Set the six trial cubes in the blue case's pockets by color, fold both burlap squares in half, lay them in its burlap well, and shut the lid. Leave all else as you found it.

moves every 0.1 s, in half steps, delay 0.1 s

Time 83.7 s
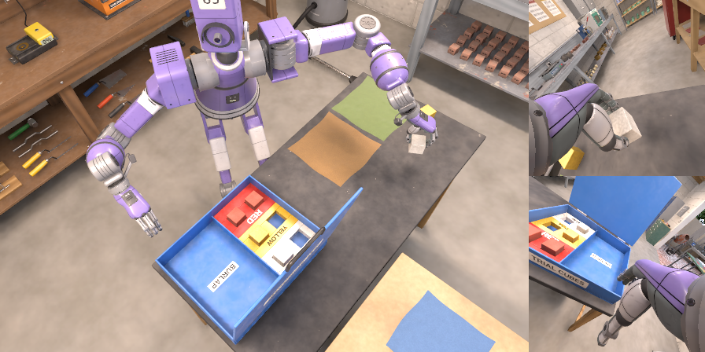C556 R392778402500600500566500425096t515488623i521606624m504606625r487607622e353769476 L624790474501600498403502524044t515484624i524425625m506425625r490457556e580728554

L403498443498512502500
L401496443498514502500t502473494i498513498m500513496
L403496443498514500500
L402498441498512500500
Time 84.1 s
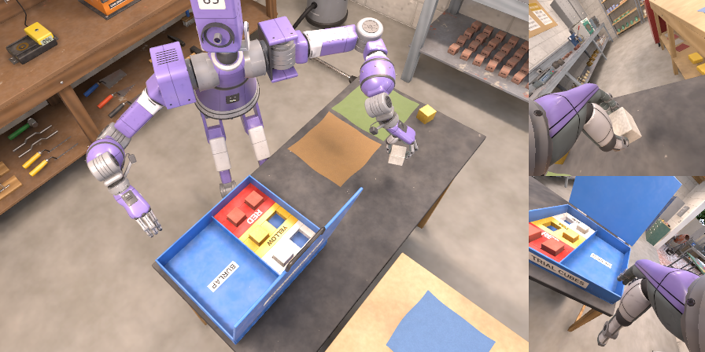C556 R392778402500600500566500425096t515488623i521606624m504606625r487607622e353769476 L603789463501600496405502532044t515484624i524425625m507425625r490457556e581728549

L402498441498512500500t502475495e512490435
L402498439498514500500i499512498m499512497e511482429
L406496438496514499500t502476495
L408500438498512500500
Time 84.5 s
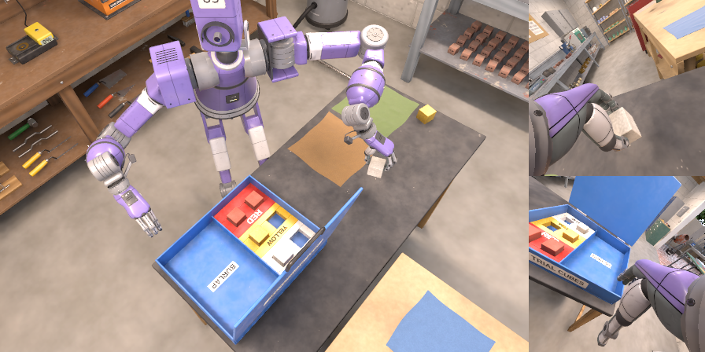C556 R392778402500600500566500425096t515488623i521606624m504606625r487607622e353768477 L583789450502600494409504541045t515484624i524425625m506425625r490457556e583726536

L408498436498512502500
L407498434498512502500
L411500434498512500500e481492400
L411500432498514500500e474488401
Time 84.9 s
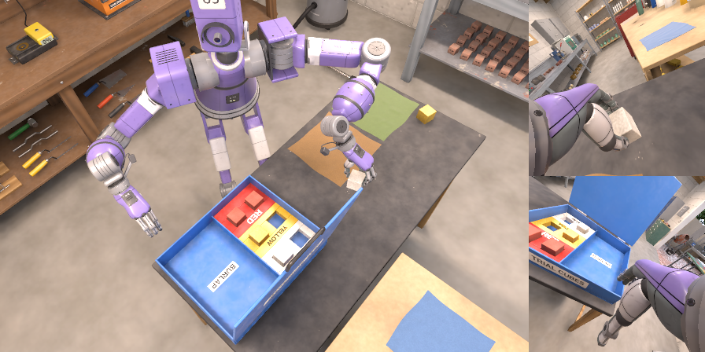C556 R392778402500600500566500425096t515488623i521606624m504606625r487607622e353769476 L564789437501600493413505548045t515484624i524425626m506425625r490457556e582725517

L413498430498514500500
L412498428496512499500
L414502427496512499500
L414502425498514500500e448502411
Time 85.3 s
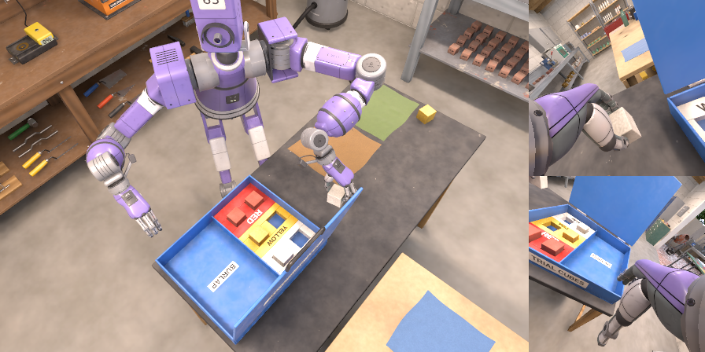C556 R392778402500600500566500425096t515488623i521606624m504606625r487607622e353769476 L545789422501600491417506556045t515484624i524425626m506425625r490457556e576723497

L416500425498514500500e444498417
L418500427496512499500e439502422
L418506429496512499500e440508430
L423510430496512499500e437512436
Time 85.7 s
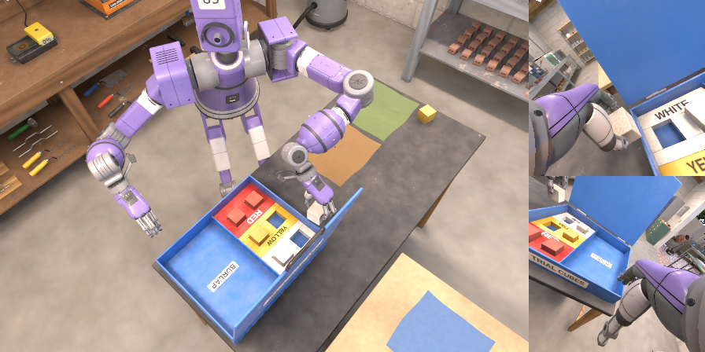C556 R392778402500600500566500425096t515488623i521606624m504606625r487607622e353769476 L528790407501599489423507563045t515484624i524425626m506425625r490457556e564724479

L439526446498510500500e447520452
L461540466498506500500e460526468
L480550483e476530482
L493548493e487528492
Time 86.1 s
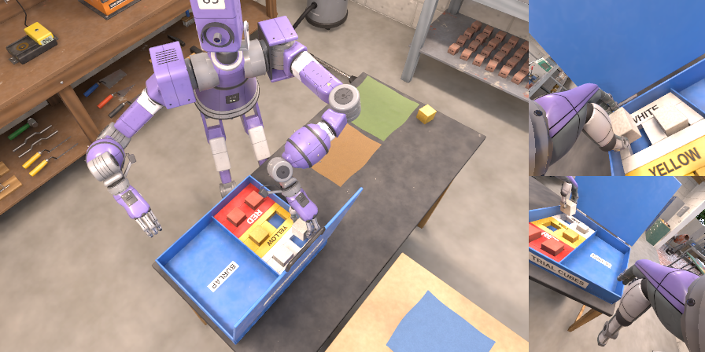C556 R392778402500600500566500425096t515488623i521606624m504606625r487607622e353769476 L516797397501599488427508568044t515484624i524425626m506425625r490457556e552728468

L500528498
hold
hold
hold
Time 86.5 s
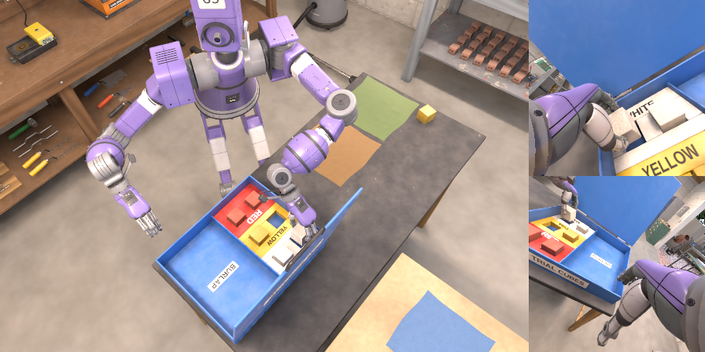C556 R392778402500600500566500425096t515488623i521606624m504606625r487607622e353769476 L516802396501599488427509568044t515484624i524425626m506425625r490457556e550732467

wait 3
L496502501498502502500
L494506501
L496510501
L498510500
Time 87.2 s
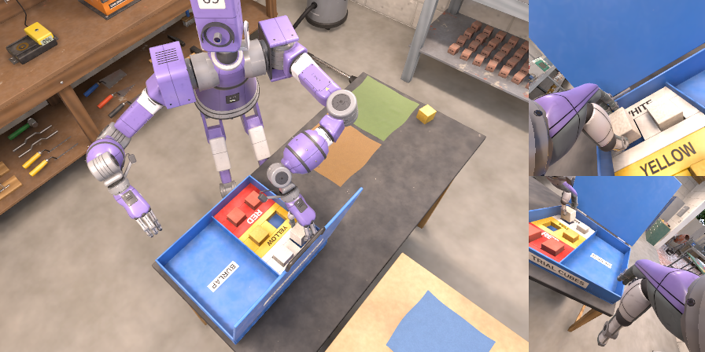C556 R392778402500600500566500425096t515488623i521606624m504606625r487607622e353769476 L515803396500599487427509568044t515484624i524425626m506425625r490457556e551732468

L500508500t501475495
L500504502
L499500506
L501500510
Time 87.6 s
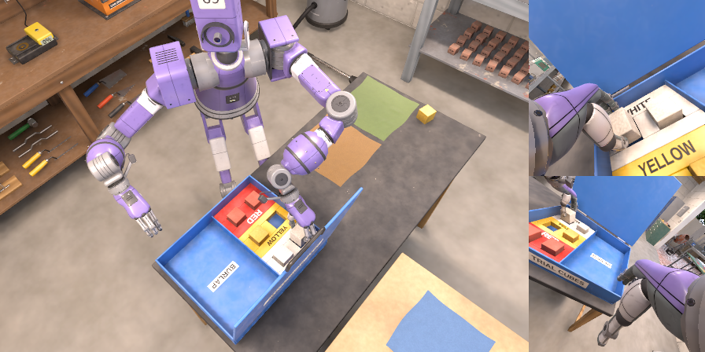C556 R392778402500600500566500425096t515488623i521606624m504606625r487607622e353769476 L515805397500599487428509568044t514484624i524425626m506425625r490457556e550734468

L501506508
L500512502
L501520496508500501500
L499524492514500502500
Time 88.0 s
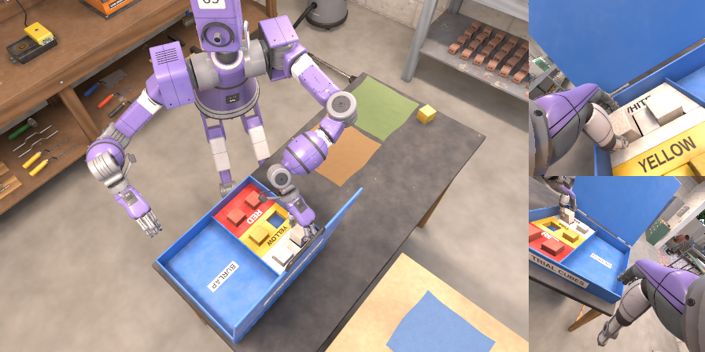C556 R392778402500600500566500425096t515488623i521606624m504606625r487607622e353769476 L515806398500599487427509568044t514484624i524424626m506424626r490457556e551734468

L499524490518500501500t501477495
L499520490516502500500
L499510492510502499500
L501504496
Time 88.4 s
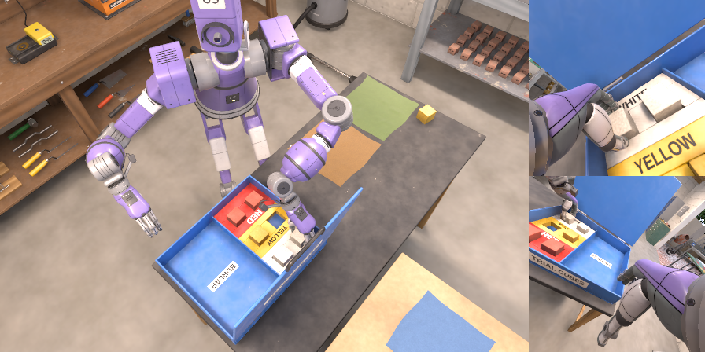C556 R392778402500600500566500425096t515488623i521606624m504606625r487607622e353769476 L515811396499600499428500569045t514484624i524425626m506424626r490457556e547737466

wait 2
Lt501488498i499506499m500506498
Lt500499500i500500501m500501500
Lt500501500i500499500m500499500
Lt500501500i500498500m500498500
Lt500501500i500498500m500498500
Lt500502500i500497500m500497500
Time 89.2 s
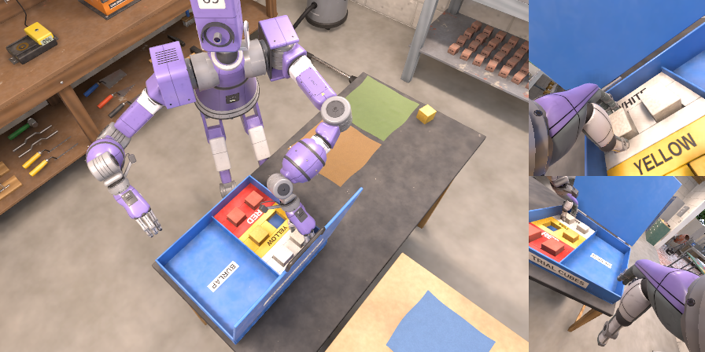C556 R392778402500600500566500425096t515488623i521606624m504606625r487607622e353769476 L515811396499600499428500569049t514487624i524423626m506423626r490457556e546737465

Lt500507500i500492500m500492500r500501504
Lt501507500i500492500m500492500r500501505
Lt501504500r500501505
Lr500501505
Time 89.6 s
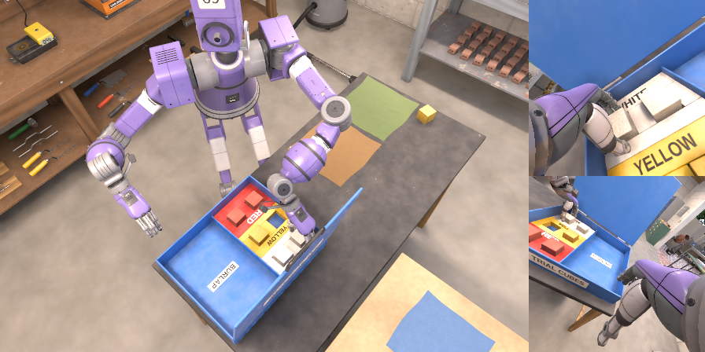C556 R392778402500600500566500425096t515488623i521606624m504606625r487607622e353769476 L515811396499600499428500569063t514493624i524415626m506415626r490458560e546737465

Lr500501505
hold
hold
L500472500e504478499
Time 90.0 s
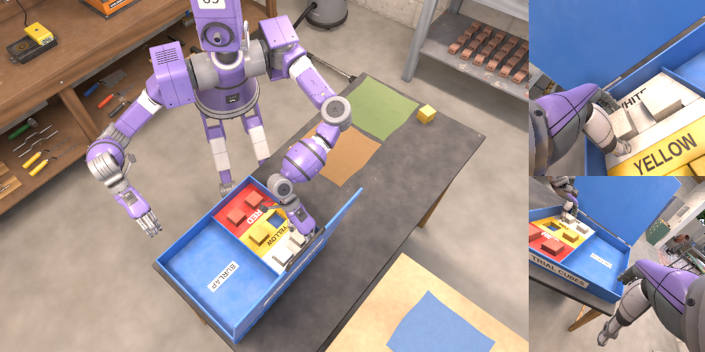C556 R392778402500600500566500425096t515488623i521606624m504606625r487607622e353769476 L515811396499600499428500569064t515493624i524414626m506414626r490459565e546737465

L500442502e510462501
L505416505e519450509
L516412515t500501500i500499500m500499500e530450519
L540442542500502500500e555462540
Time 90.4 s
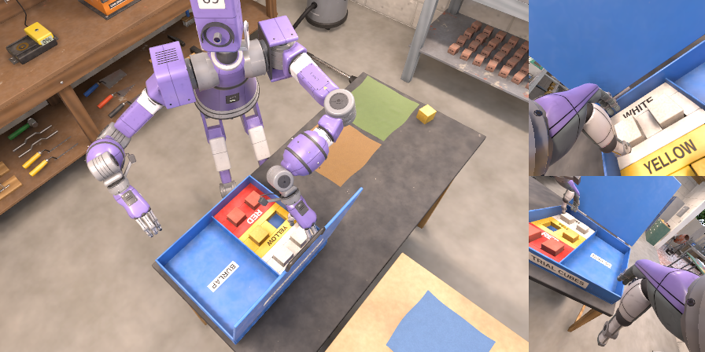C556 R392778402500600500566500425096t515488623i521606624m504606625r487607622e353769476 L516799396499600499428500569064t515493624i524414626m506414626r490459566e549730466

L565478568500504500500e574480562
L579498581502504500500e581490579
L582500585502504500500e576492586
L579500582502504500500e571494593
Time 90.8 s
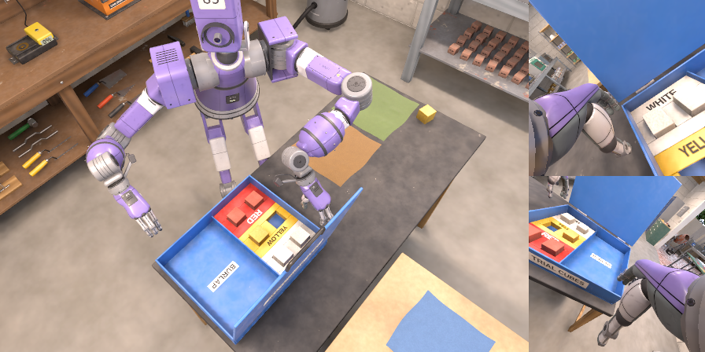C556 R392778402500600500566500425096t515488623i521606624m504606625r487607622e353769476 L529793410499600499430500571066t515494624i524413626m506413626r490459566e562725477

L579502582502504500500e566498601
L579500581500504500500e555502605
L581502583500504500500e550498615
L581500583500504500500
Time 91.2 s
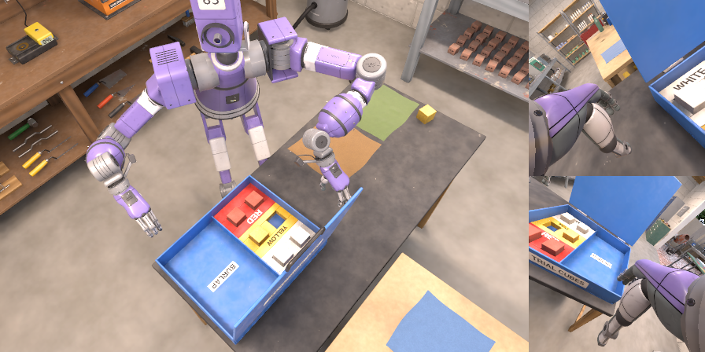C556 R392778402500600500566500425096t515488623i521606624m504606625r487607622e353769476 L546793427499600499432500573066t515494624i524413626m506413626r490459566e576724498

L580504585502504498500
L579498582502506498500
L579500582
L581500583500504500500
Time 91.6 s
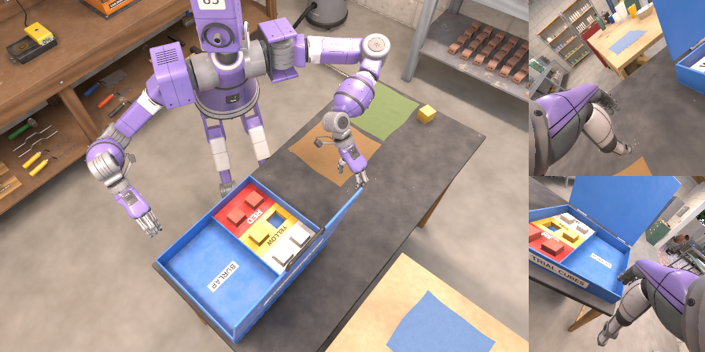C556 R392778402500600500566500425096t515488623i521606624m504606625r487607622e353769476 L563793444500600500435500576066t515494624i524413626m506413626r490459566e583726524

L581500583500504500500
L580502585500504500500
L579500582500504500500
L581500583500504500500e460514603
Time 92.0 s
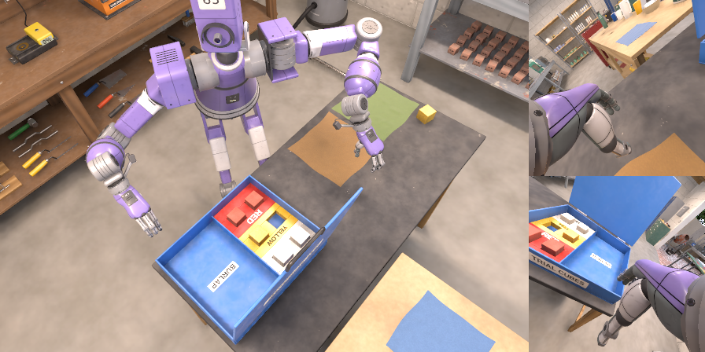C556 R392778402500600500566500425096t515488623i521606624m504606625r487607622e353769476 L579794461499600499437500578066t515494624i524413626m506413626r490459566e581729551

L579500582502504500500e458518589
L581500583502504498500
L579500582500506498500
L580502585
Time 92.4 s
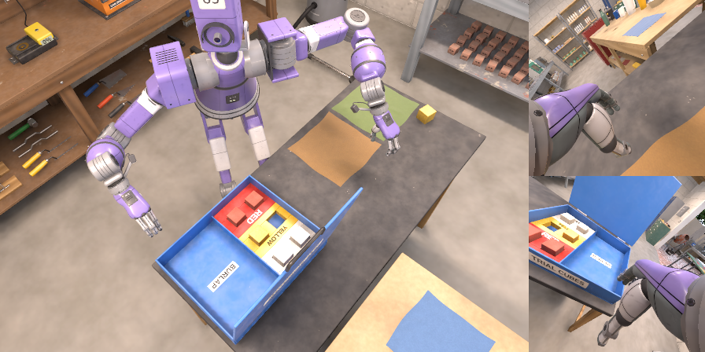C556 R392778402500600500566500425096t515488623i521606624m504606625r487607622e353769476 L596793478500600500439500580066t515494624i524413626m506413626r490459566e573732570

L579500581500504500500e467500546
L581500583502506500500e473502532
L579500581e480500523
L581500583500504498500e485504516
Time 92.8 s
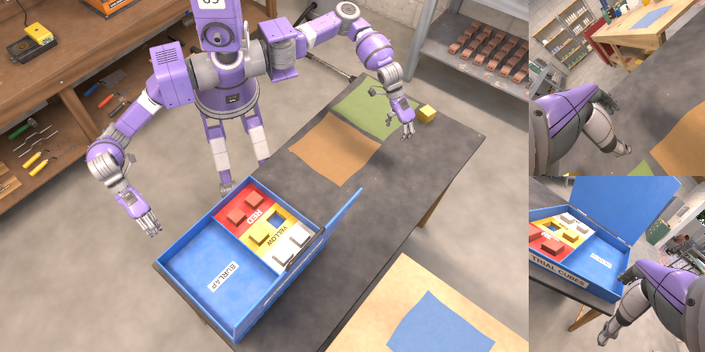C556 R392778402500600500566500425096t515488623i521606624m504606625r487607622e353769476 L613794496499600500442500582066t515494624i524413626m506413626r490459566e566732580

L579500582500506498500e488508512
L578500584e493512503
L579502582502504498500e503516494
L572510573502504498500
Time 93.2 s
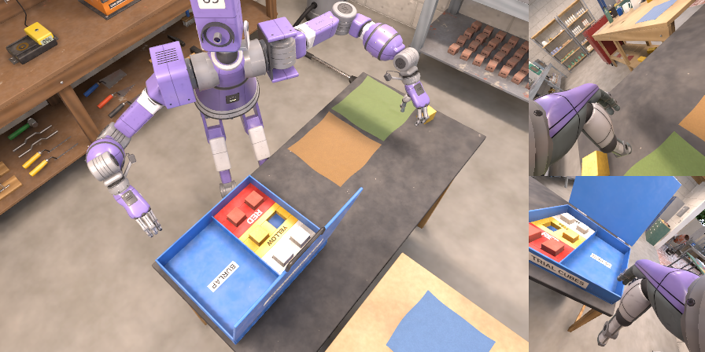C556 R392778402500600500566500425096t515488623i521606624m504606625r487607622e353769476 L630794513500600500445500583066t515494624i524413626m506413626r490459566e564733583

L561520564500506498500
L540534542
L519540519
L507528507
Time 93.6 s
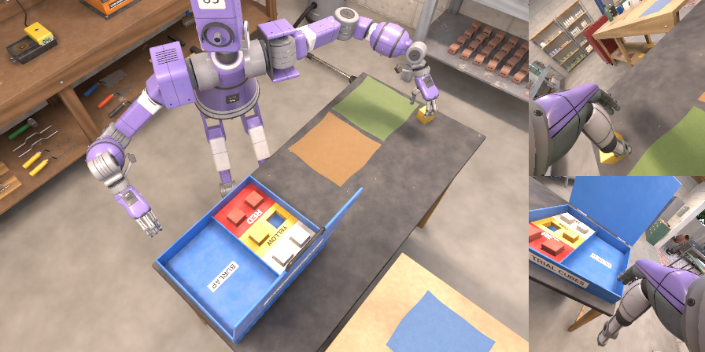C556 R392778402500600500566500425096t515488623i521606624m504606625r487607622e353769476 L641799524500600500447500585066t515494624i524413626m506413626r490459566e565737580

L502510502
hold
hold
hold
L508480503
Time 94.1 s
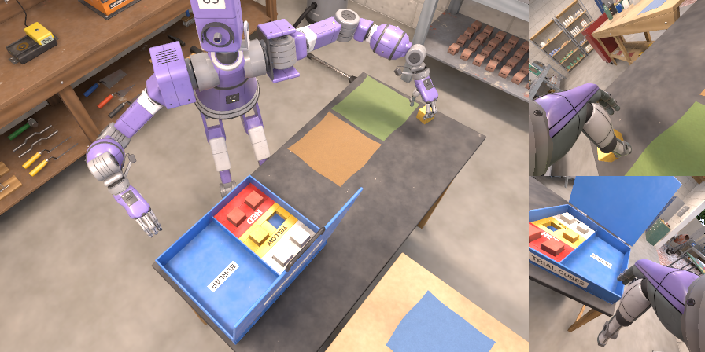C556 R392778402500600500566500425096t515488623i521606624m504606625r487607622e353769476 L641801524501600500447500585066t515494624i524413626m506413626r490459566e566738579

L519464511500498500500
L545474527500496502500
L565498538500494502500
L556520533
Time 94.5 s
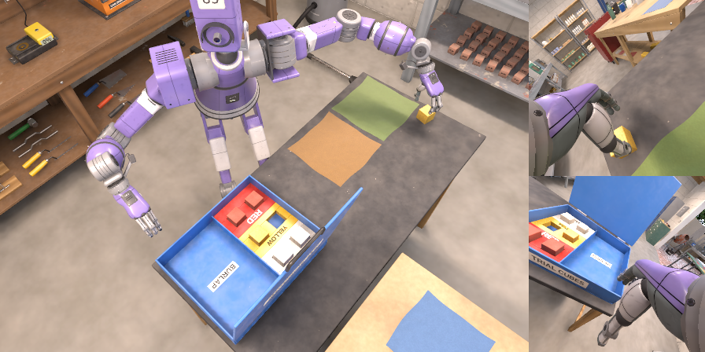C556 R392778402500600500566500425096t515488623i521606624m504606625r487607622e353769476 L648796528500600500445500584066t515494624i524413626m506413626r490459566e568737577

L532530519502496498500
L513524508
hold
hold
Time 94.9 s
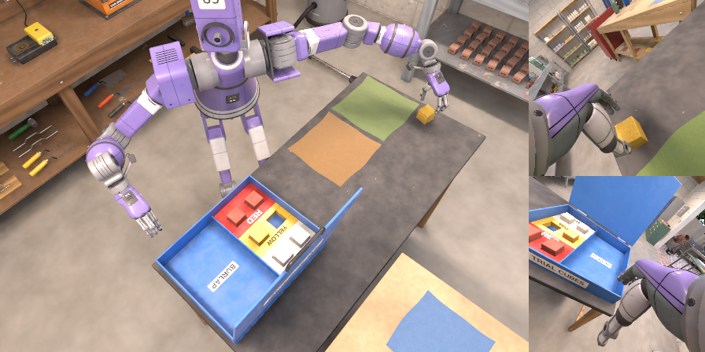C556 R392778402500600500566500425096t515488623i521606624m504606625r487607622e353769476 L654801532500600500444500583066t515494624i524413626m506413626r490459566e572738569

hold
hold
L500514500
L500530502500502500500
L500538500
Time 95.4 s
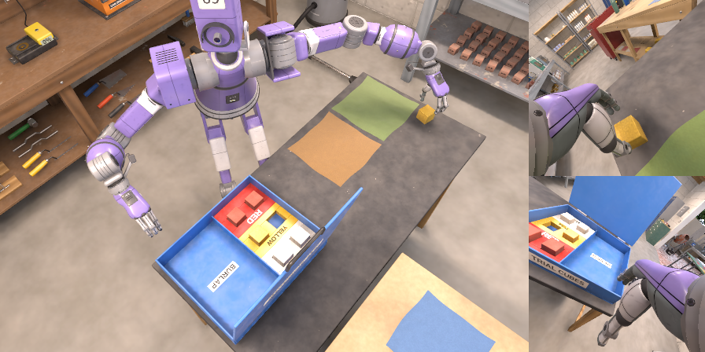C556 R392778402500600500566500425096t515488623i521606624m504606625r487607622e353769476 L654803532500600501443500582066t515494624i524413626m506413626r490459566e572739569

L500540500500502500500
L500540500500502500500
L500532500
L500520500
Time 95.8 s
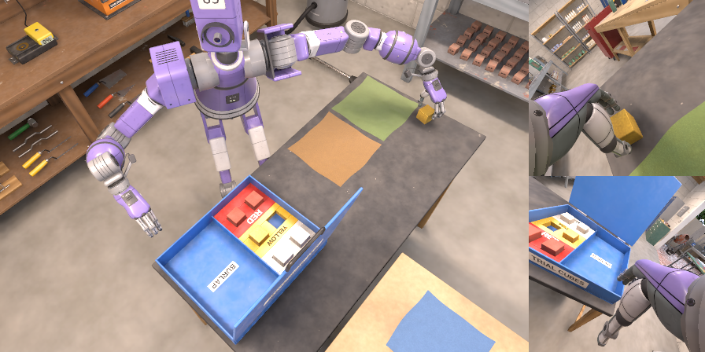C556 R392778402500600500566500425096t515488623i521606624m504606625r487607622e353769476 L654811532500600501445500583066t515494624i524413626m506413626r490459566e573742566

hold
hold
Lt500497500m500503500
Lt500492500i500505500m500508500
Lt500488500i500509500m500512500
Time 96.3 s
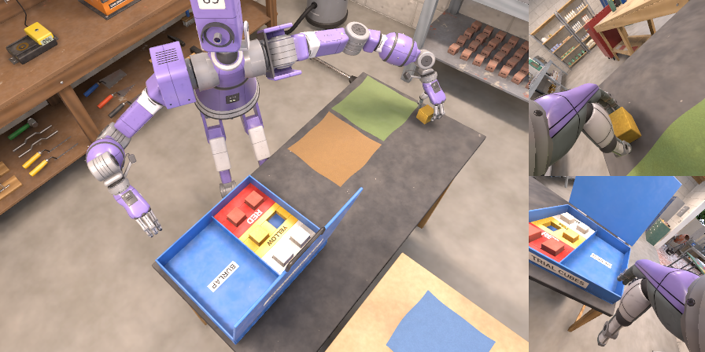C556 R392778402500600500566500425096t515488623i521606624m504606625r487607622e353769476 L654813532500600501445500583064t515493624i524413626m506414626r490459566e574743565

Lt500489500i500509500m500512500
Lt500492500i500510500m500506500
Lt500503500i500506499m500500499
Lt501493499m500506498
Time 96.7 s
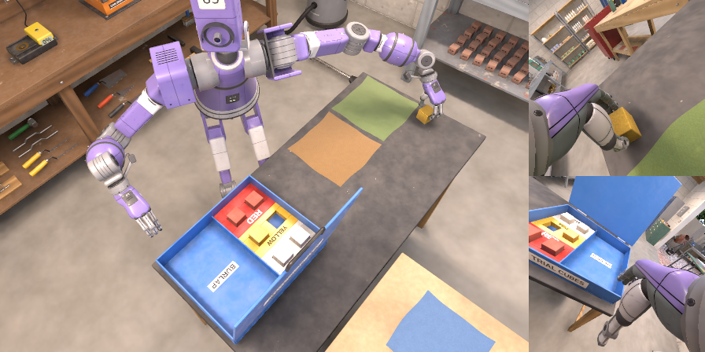C556 R392778402500600500566500425096t515488623i521606624m504606625r487607622e353769476 L654813532500600501445500583047t515485625i524423626m506423626r490459566e574743565

Lt502476495i499510498m500513496r500500498
Lt504461488i498516496m500519494r500500497
Lt504459486i498519495m499520493
Lt503461487i498520495m499521493r500500497
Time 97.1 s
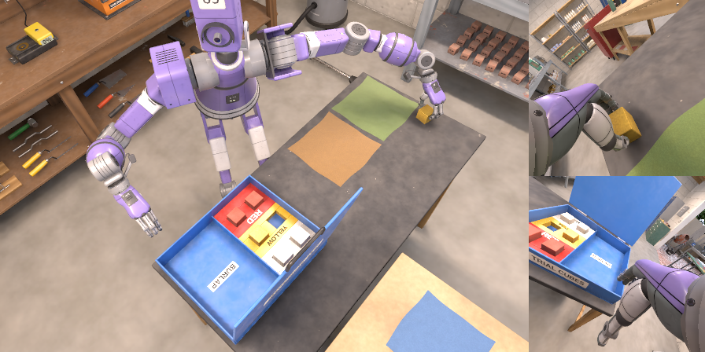C556 R392778402500600500566500425096t515488623i521606624m504606625r487607622e353769476 L654813532500600501445500583044t516483624i524424625m507424625r490459563e574743565

Lt502464489i498519496r500500497
Lt502467490i499518496m500519494
Lt501471492i499515497m500517495r500499497
Lt501475494i499513498m500515496
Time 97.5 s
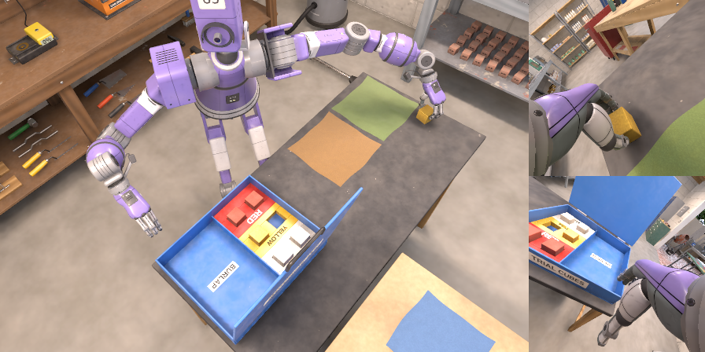C556 R392778402500600500566500425096t515488623i521606624m504606625r487607622e353769476 L654813532500600501445500583044t515483624i524424625m506424625r490459560e574743565

L500494500t501479496i499511498m499512497r500499497
L500470500t501481496i499510498
L500440500t500482497i499509499m499511498r500499498
L498410500
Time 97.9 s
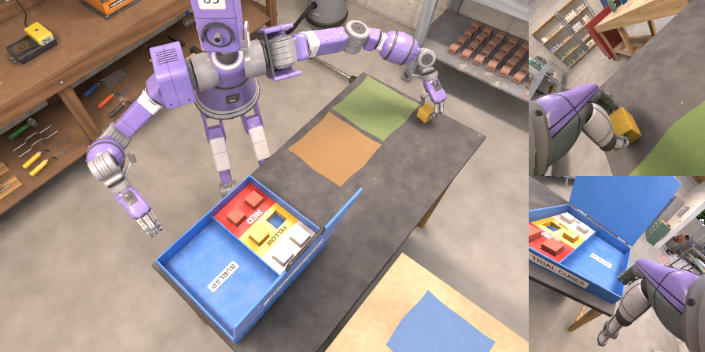C556 R392778402500600500566500425096t515488623i521606624m504606625r487607622e353769476 L654809532500600501445500583045t515484624i524424625m506424625r490458557e573742566

L493396495t501476495i499511498m500513497r500499499
L465418475t502474494m500513496
L437448450500498502500e466488554
L417476435500496502500t502475495
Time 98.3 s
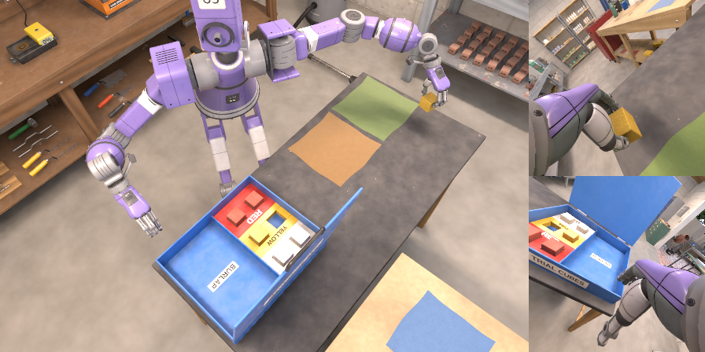C556 R392778402500600500566500425096t515488623i521606624m504606625r487607622e353769476 L649792529500600501445499583045t515484624i524425625m506425626r490457556e570735573

L411490430498496502500
L406498427497496504500
L408498428499496504500
L406500427499496504500e490484513
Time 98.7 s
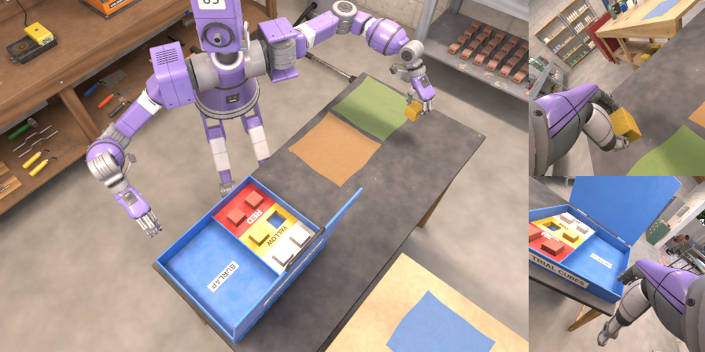C556 R392778402500600500566500425096t515488623i521606624m504606625r487607622e353769476 L631790515499600501442499581044t515484624i524425625m506425626r490457556e564732583

L404500425e495494505
L406498427497496504500e500494500
L407498430499496504500e510492489
L408498428499496504500e514500486
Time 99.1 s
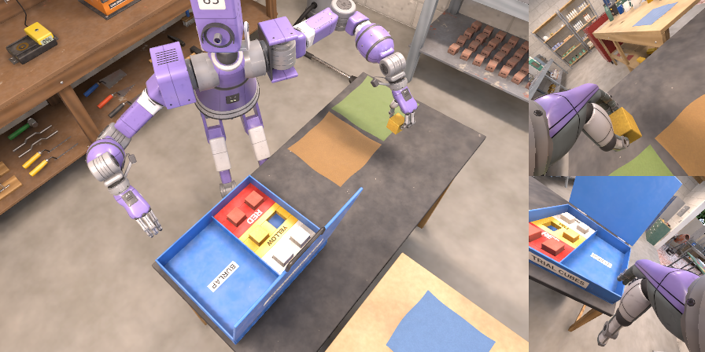C556 R392778402500600500566500425096t515488623i521606624m504606625r487607622e353769476 L611790500497600501440498580044t515484624i524425625m506425626r490457556e562730584

L409500430499496504500
L407498430499496504500
L407498430499496504500
L406500427499496504500e541506443
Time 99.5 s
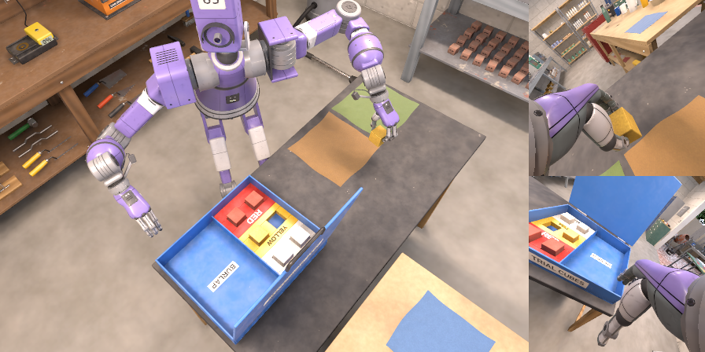C556 R392778402500600500566500425096t515488623i521606624m504606625r487607622e353769476 L592790486496600501438497578044t515484624i524425625m506425626r490457556e567729580

L406500427499496504500
L408498428500496502500
L408498428500496502500
L407498430499496504500
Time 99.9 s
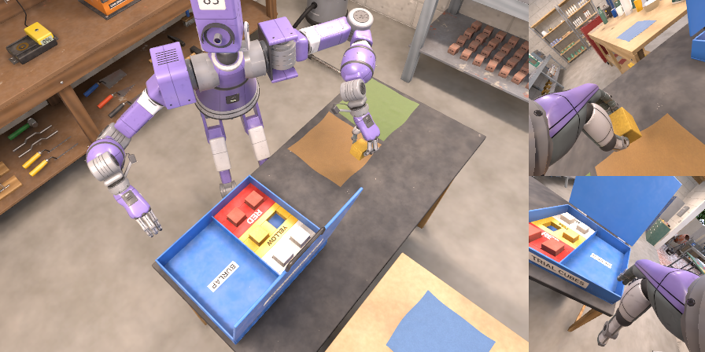C556 R392778402500600500566500425096t515488623i521606624m504606625r487607622e353769476 L572790471494600500436496577044t515484624i524425625m506425626r490457556e575729565

L407498430499496504500
L407498430500496502500e529488363
L408498428500496502500
L408498428500494502500
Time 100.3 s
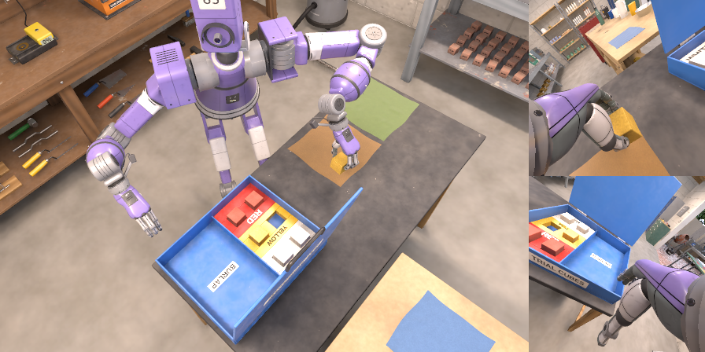C556 R392778402500600500566500425096t515488623i521606624m504606625r487607622e353769476 L553790456493600500434495575044t515484624i524425625m506425626r490457556e583728540

L407500430501494504500
L405498429e473492356
L405498429500498502500e460492363
L407498430500496502500e450496373
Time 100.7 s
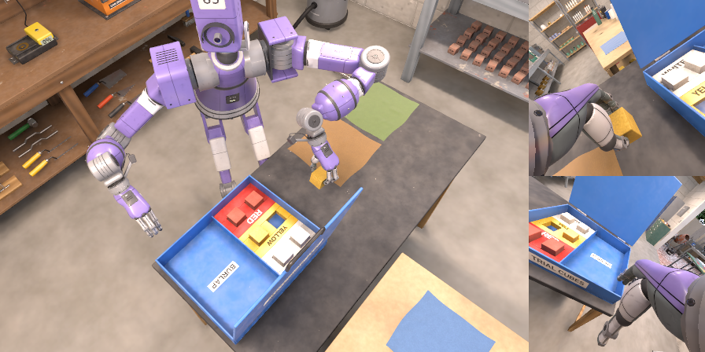C556 R392778402500600500566500425096t515488623i521606624m504606625r487607622e353769476 L533790442491600500431493572044t515484624i524425625m506425626r490457556e580726509

L407498430499496504500e439500382
L407498430500496502500e431502391
L409498430500496502500e426504402
L409500430500496502500e420508411
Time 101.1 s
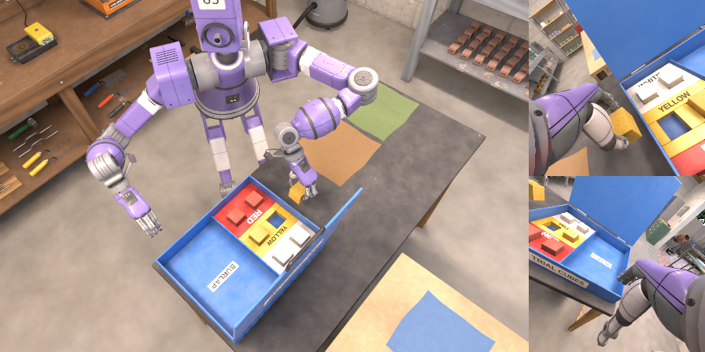C556 R392778402500600500566500425096t515488623i521606624m504606625r487607622e353769476 L514790427489599500429492570044t515484624i524425625m506425626r490457556e568726484

L413506434e420512423
L434524452500498502500e437518446
L460542470e458526468
L486554488e480530487
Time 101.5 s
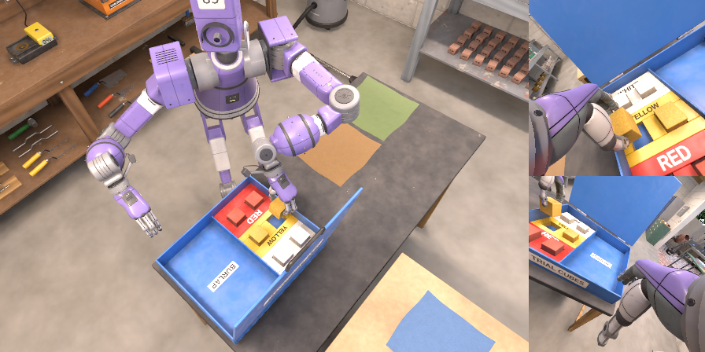C556 R392779402500600500566500425096t515488623i521606624m504606625r487607622e353769476 L498794416488599501428491569044t515484624i524425625m506425626r490457556e552728468

L497548495498500502500
L500530500
hold
hold
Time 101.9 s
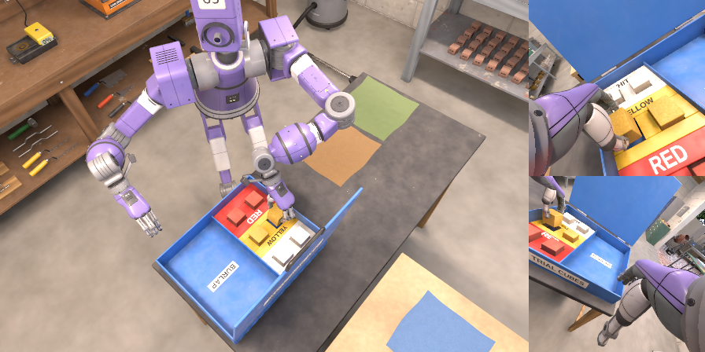C556 R392778402500600500566500425096t515488623i521606624m504606625r487607622e353769476 L497802414488599500428491569044t515484624i524425625m506425626r490457556e549734467

hold
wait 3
L496504499502500498500
L494508501503498496500
L494510501
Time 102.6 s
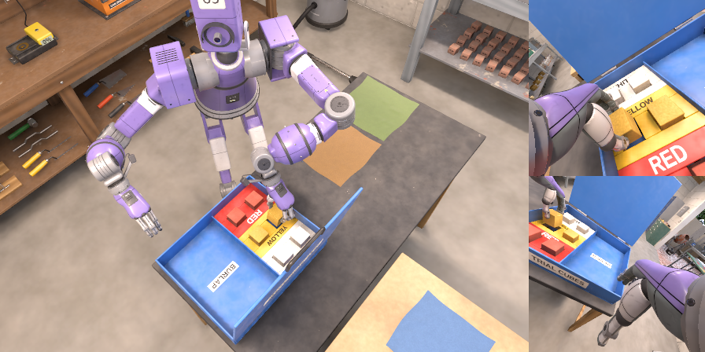C556 R392778402500600500566500425096t515488623i521606624m504606625r487607622e353769476 L496803414488599501428491568044t515484624i524425625m506425626r490457556e549734466

L498508500
L500508500
L502506500
L506502501
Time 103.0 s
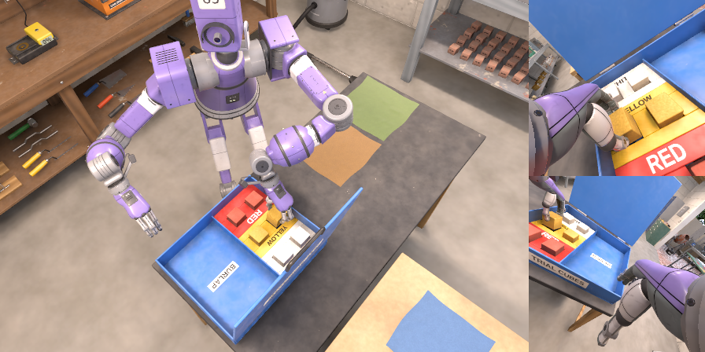C556 R392778402500600500566500425096t515488623i521606624m504606625r487607622e353769476 L496805415489599501427491568044t515484624i524425625m506425626r490457556e547735466

L512500500
L508506501
L502512500
L496520499501500494500
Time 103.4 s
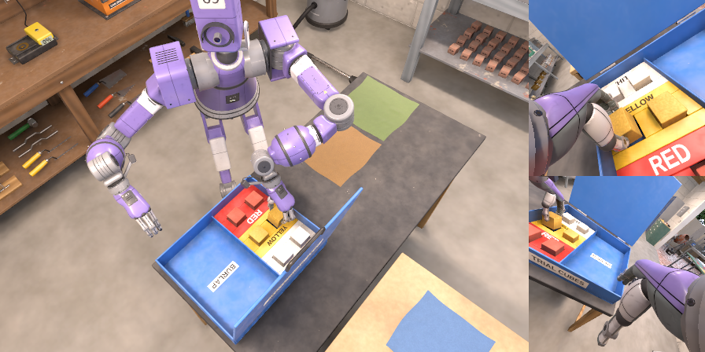C556 R392778402500600500566500425096t515488623i521606624m504606625r487607622e353769476 L497806415489599501427491568044t515484624i524425625m506425626r490457556e548736466

L492524499502500486500
L488524498501500482500
L488518500500500484500t501473494
L492510501499500490500e476500486
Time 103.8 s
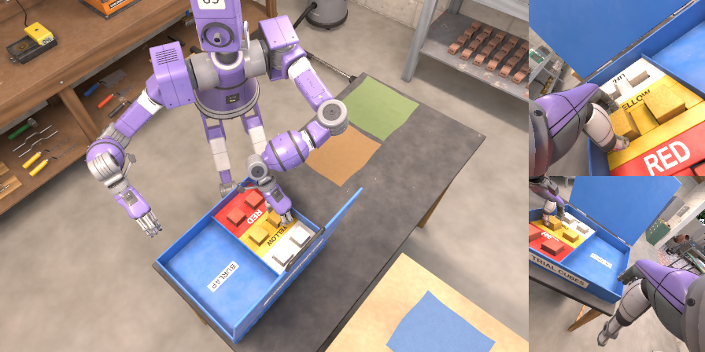C556 R392778402500600500566500425096t515488623i521606624m504606625r487607622e353769476 L496810414498600501427498568044t515484624i524425625m506425626r490457556e544738464

hold
L500500500t501474494
hold
Lt501480496i499508499m500510497
Lt500493499i500503499m500504499
